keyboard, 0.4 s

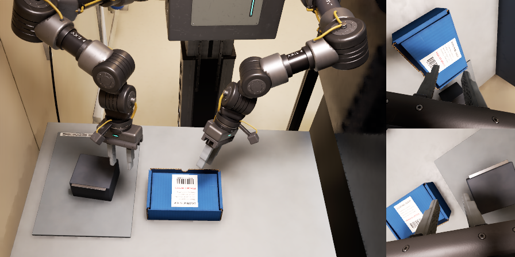R -143 998 715, 1 97 -26, -95 9 31, 40. L 88 1010 735, -37 84 -38, -52 -53 -67, 40. Base. Camera 1191, 4 76 65, 100 -5 0

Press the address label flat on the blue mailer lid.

esc
